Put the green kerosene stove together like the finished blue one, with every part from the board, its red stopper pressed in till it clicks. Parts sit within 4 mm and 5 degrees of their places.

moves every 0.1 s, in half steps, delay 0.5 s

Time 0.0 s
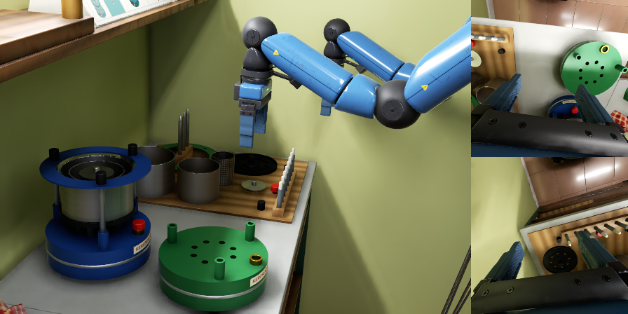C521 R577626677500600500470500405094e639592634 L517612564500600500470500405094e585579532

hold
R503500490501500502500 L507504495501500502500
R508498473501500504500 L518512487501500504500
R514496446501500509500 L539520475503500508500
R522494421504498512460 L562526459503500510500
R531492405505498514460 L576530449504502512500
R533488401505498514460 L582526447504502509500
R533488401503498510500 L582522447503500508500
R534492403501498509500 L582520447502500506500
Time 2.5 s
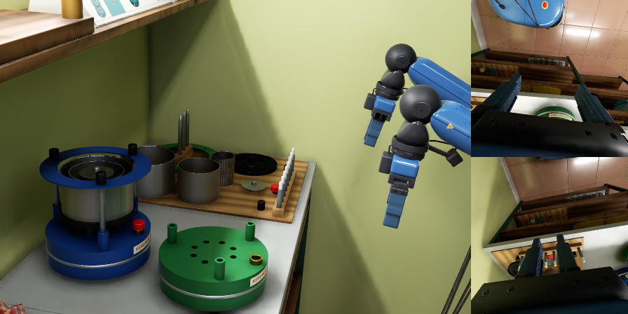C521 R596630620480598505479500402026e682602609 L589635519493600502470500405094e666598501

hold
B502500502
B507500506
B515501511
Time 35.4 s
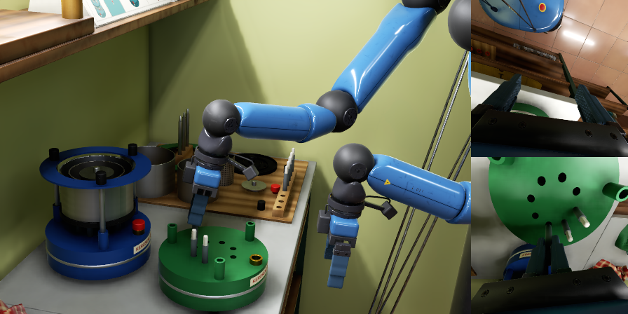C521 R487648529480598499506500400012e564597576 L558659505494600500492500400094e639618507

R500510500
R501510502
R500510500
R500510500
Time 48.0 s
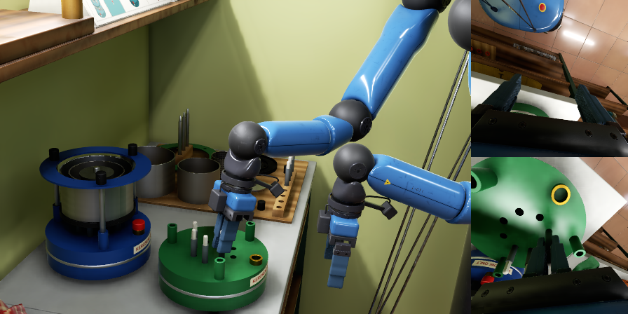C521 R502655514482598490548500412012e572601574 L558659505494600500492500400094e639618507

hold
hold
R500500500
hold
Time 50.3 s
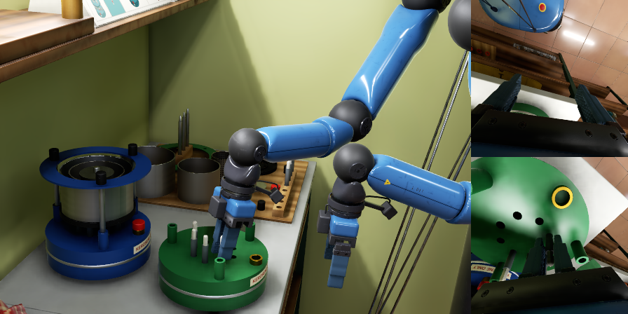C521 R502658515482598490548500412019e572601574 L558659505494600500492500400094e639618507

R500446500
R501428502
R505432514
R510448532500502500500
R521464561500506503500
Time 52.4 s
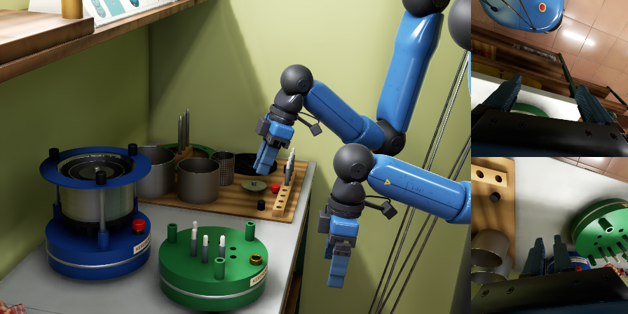C521 R524638582470595494519500402019e604623609 L558659505494600500492500400094e639618507

R538516606501514494500
R537520604500514493500
R537526604501512492500
R534532596501510492500
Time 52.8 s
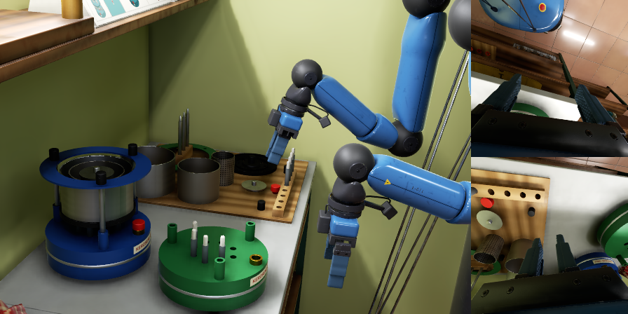C521 R533639607471596498505500400026e619624614 L558659505494600500492500400094e639618507

R530538584501508492500
R520536559501506494500
R511530534
R505518514
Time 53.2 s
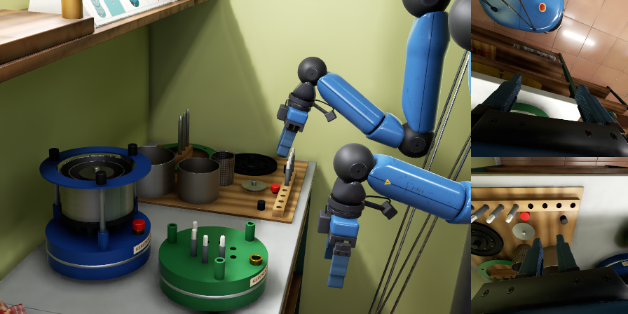C521 R541643630475597500496499400026e624623612 L558659505494600500492500400094e639618507

R502508503502500499500
hold
hold
R498516501
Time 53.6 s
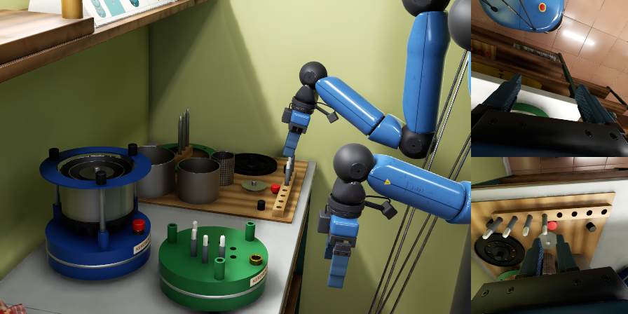C521 R546650643479598501491499400026e624623610 L558659505494600500492500400094e639618507

R500536500
R500550500
R500554500
R502546499
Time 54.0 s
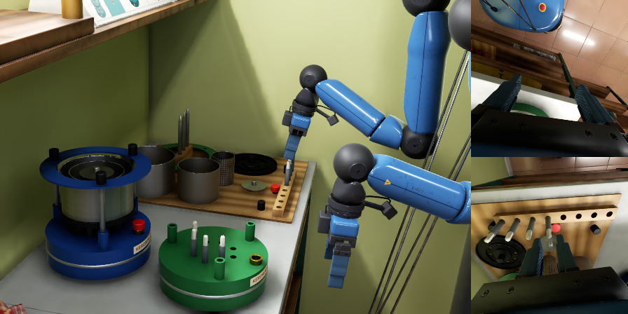C521 R546652644479598502491500400026e625623609 L558659505494600500492500400094e639618507

R500534500
R500518500
hold
hold
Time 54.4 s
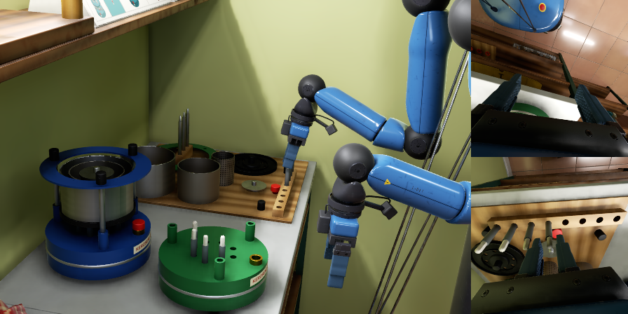C521 R546660644479598502491500400026e627623609 L558659505494600500492500400094e639618507

R500498500500502500474
hold
hold
hold
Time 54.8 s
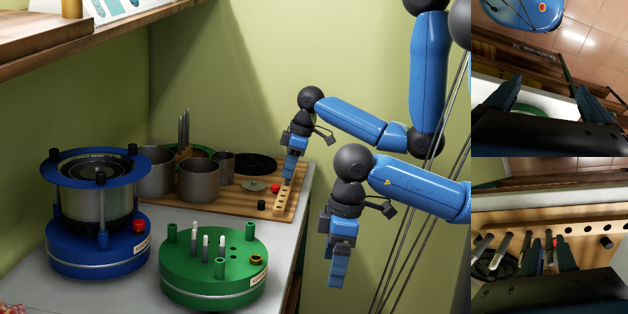C521 R546666644479598502491500400026e629623608 L558659505494600500492500400094e639618507

hold
hold
hold
hold
R500482500
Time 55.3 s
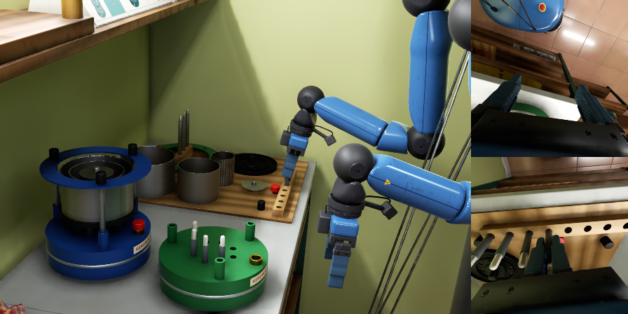C521 R546666644479598502490500400012e629623608 L558659505494600500492500400094e639618507

R500464500
R500452500
R498448494500498500500
R484452467500496500500
R469460439500492500500
R458468420500490500500
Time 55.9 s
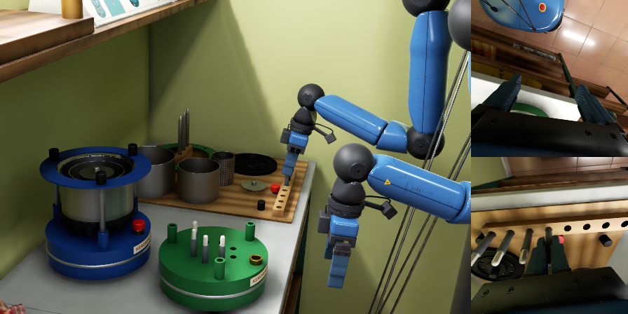C521 R546662644479598502490500400012e628623608 L558659505494600500492500400094e639618507

R453478409499490498500
R450486405499488498500
R450490405498488501500
R452492404498488501500
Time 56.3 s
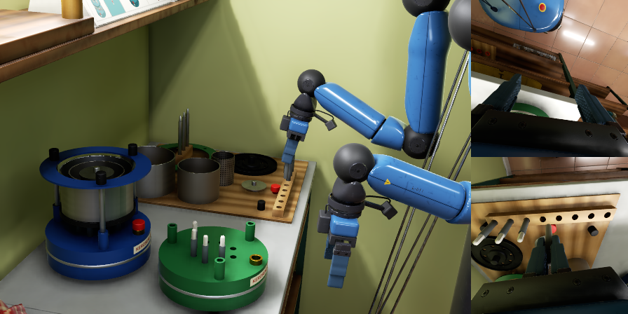C521 R543652637479598502494501400012e625623611 L558659505494600500492500400094e639618507

R452492404497486500500
R452492404497486500500
R451492403498486501500
R451490403498486501500
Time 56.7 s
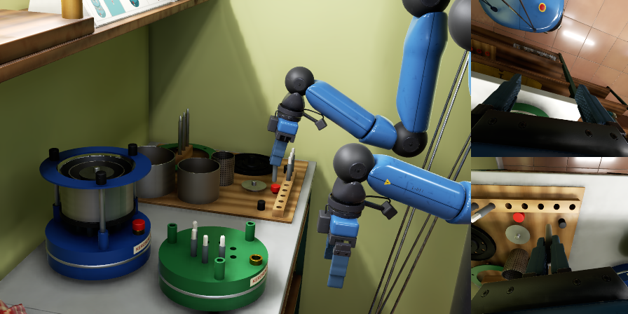C521 R533649619480598501501501400012e619624613 L558659505494600500492500400094e639618507

R452488404498486501500
R452486404500484500500
R453482406500484500500
R453480406498486501500
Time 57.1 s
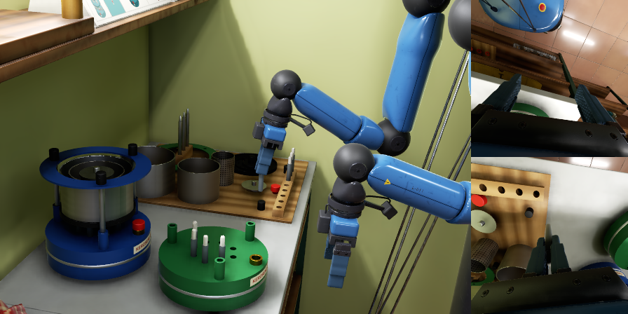C521 R523647598480598498510500401012e608623612 L558659505494600500492500400094e639618507

R453482406498486501500
R453484406498488501500
R455488405498488501500
R455496405500488500500
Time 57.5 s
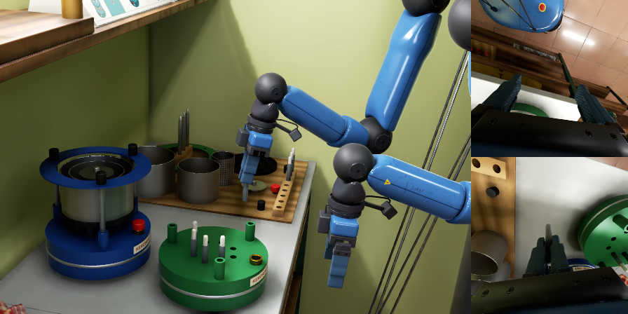C521 R513644577480598497522501402012e594621606 L558659505494600500492500400094e639618507

R455506409500490500500
R461518424498492501500
R471528442498494501500
R484530467
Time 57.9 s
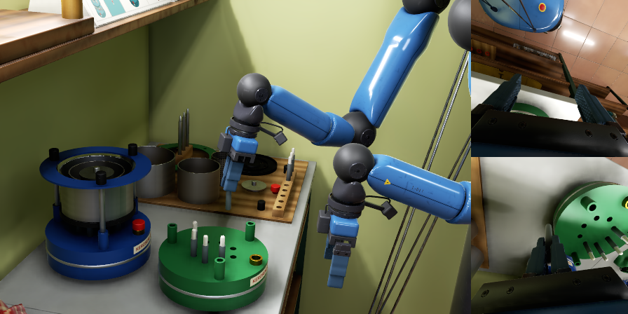C521 R503641556480598494531501405012e581615596 L558659505494600500492500400094e639618507

R493526490
R498516501
hold
hold
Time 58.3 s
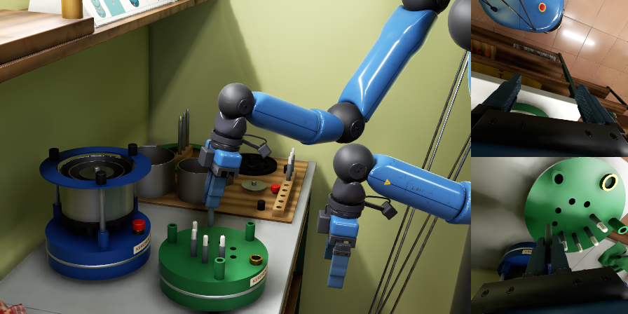C521 R494643538481598493538501407012e571606585 L558659505494600500492500400094e639618507

hold
R502500499
R502502499
R502504499
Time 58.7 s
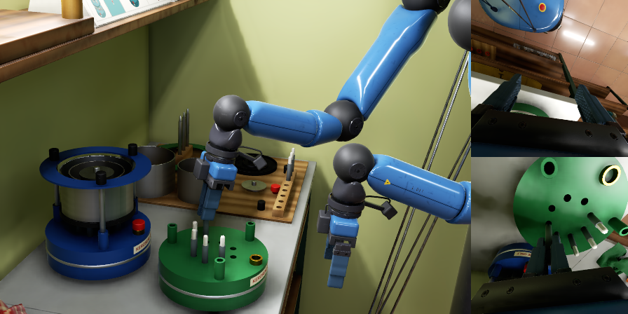C521 R492647535481598492538500408012e569604583 L558659505494600500492500400094e639618507

R502508499
R502510499
R500510500
R500508500
R500508500
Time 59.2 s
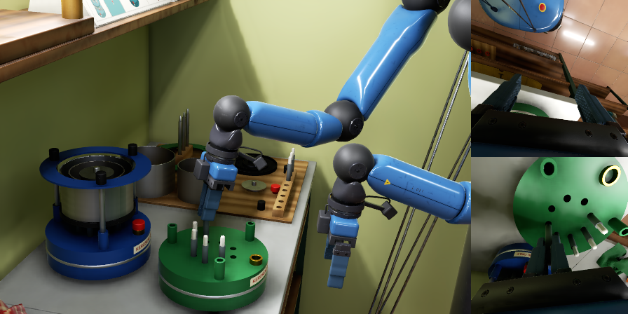C521 R492648535481598492538500408012e570604583 L558659505494600500492500400094e639618507

R500510500
R500510500
R500510500
R500508500
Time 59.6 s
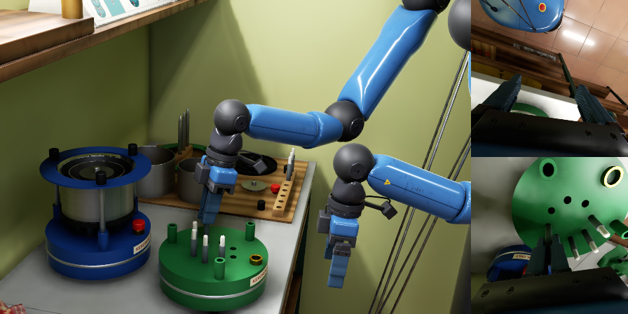C521 R493650535481598492538500408012e570605583 L558659505494600500492500400094e639618507

R500508500
R500510500
R500510500
R500510500
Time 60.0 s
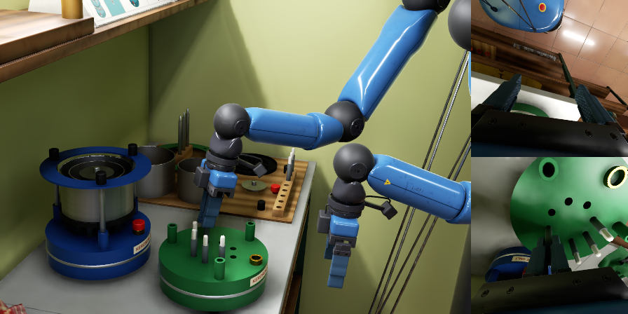C521 R493652535481598492538500408012e570605583 L558659505494600500492500400094e639618507

R500510500
R500508500
R500508500
R500510500
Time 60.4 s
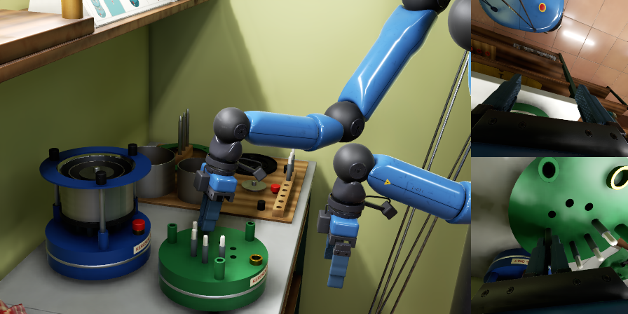C521 R493655535481598492538500408012e570605583 L558659505494600500492500400094e639618507

R500510500
hold
hold
R500502500500500500510
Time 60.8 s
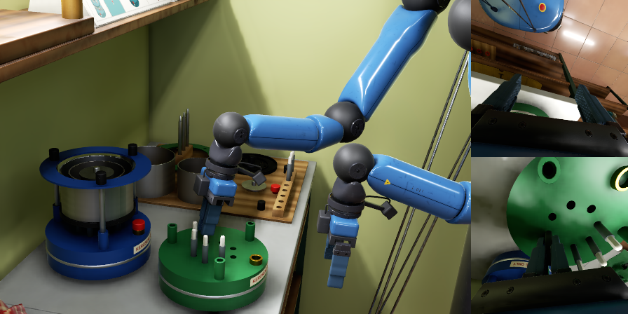C521 R493656535481598492538500408012e570605583 L558659505494600500492500400094e639618507

R500502500500500500507
hold
hold
hold
hold
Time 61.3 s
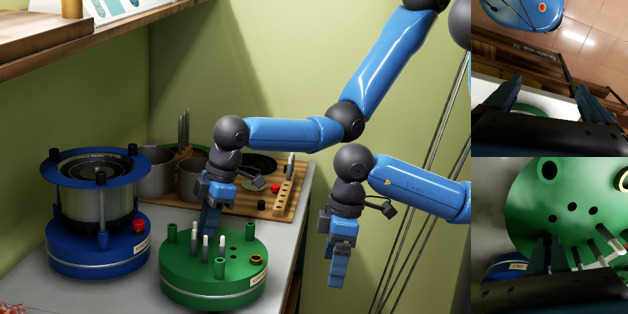C521 R493658535481598492538500408012e571605583 L558659505494600500492500400094e639618507

hold
hold
hold
hold
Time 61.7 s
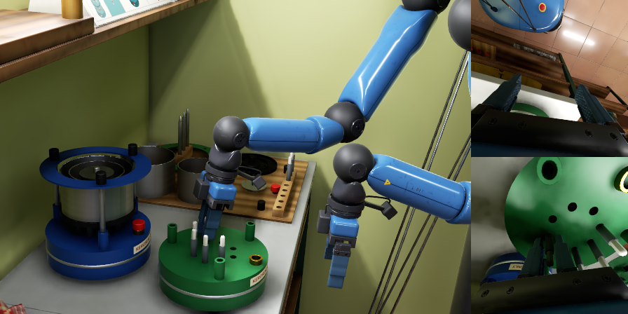C521 R493659535481598492538500408019e571605583 L558659505494600500492500400094e639618507

hold
hold
R500480500
R500460500
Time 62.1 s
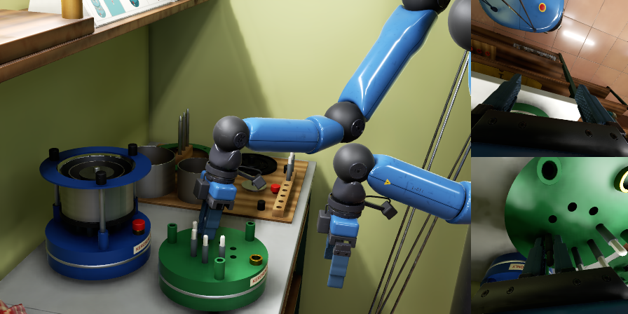C521 R493658535481598492538500408019e571605583 L558659505494600500492500400094e639618507

R500440500
R502430503
R505436514500504500500
R512452531498508501500
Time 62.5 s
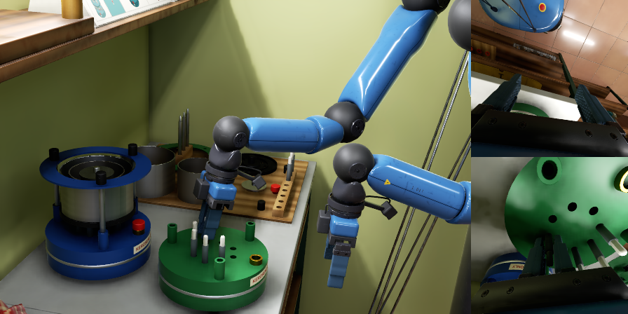C521 R493657535481598492538500408019e570605583 L558659505494600500492500400094e639618507

R523468557500516503500
R533478582499522506500
R540486594499526506500
R543494599499526506500
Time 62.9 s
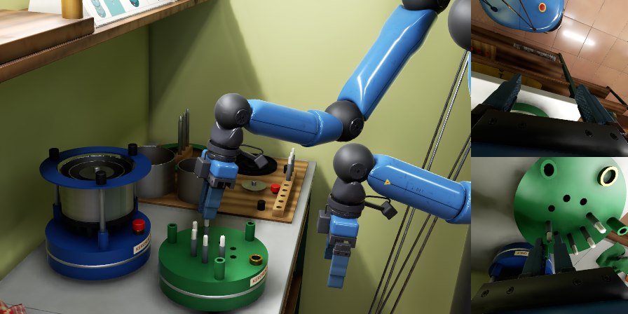C521 R493643536480598492537500407019e570605583 L558659505494600500492500400094e639618507

R543500599499526506500
R543502599499526506507
R543502599501524504500
R545504598501524504500
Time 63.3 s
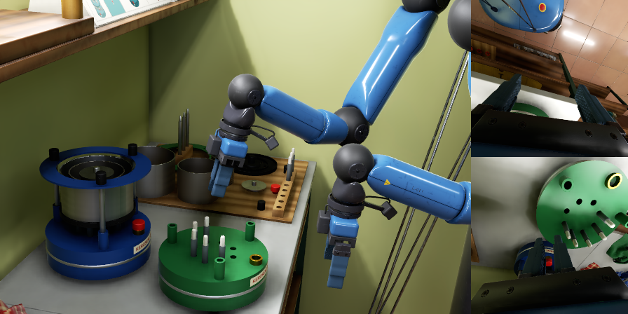C521 R498638549476597494526500403019e575610589 L558659505494600500492500400094e639618507

R546504600502524503500
R546504600502524503500
R546504597501524502500
R546504597500524500500
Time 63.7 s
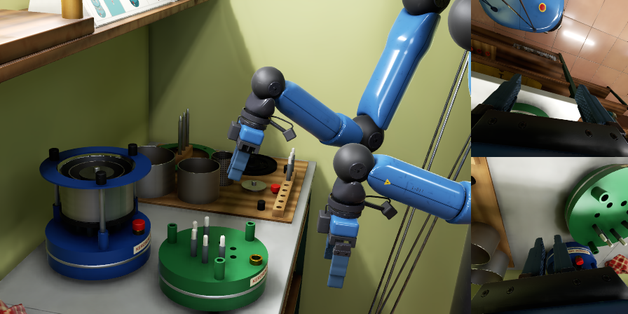C521 R508637571471596498506499400019e587618600 L558659505494600500492500400094e639618507

R548504599500524500500
R548506599502524499500
R549506597500524497500
R548508596500524497500
